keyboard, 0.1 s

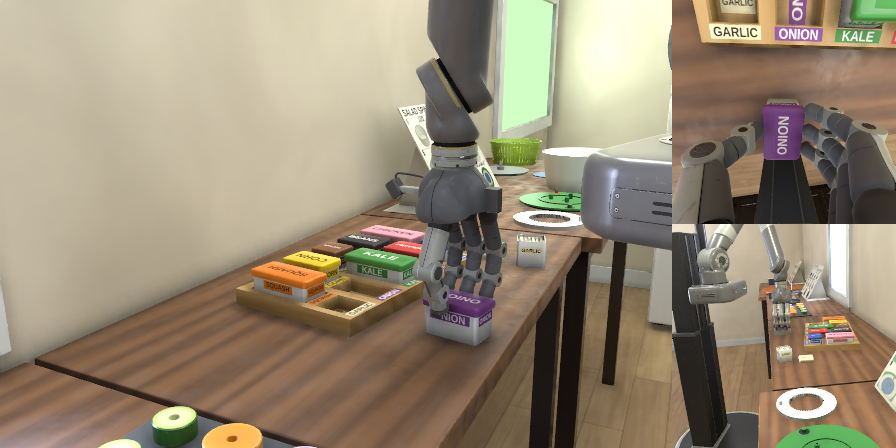R 157 299 827, 3 100 4, 64 -5 77, 50, tips 0 -39 176, 30 35 178, 0 35 178, -30 35 178. Base. Camera 1220, 0 24 97, 100 2 0

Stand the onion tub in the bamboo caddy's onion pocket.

> x16 thumb 0 4 -2 index 0 -5 -2 middle 0 -4 -2 ring 0 -5 -2
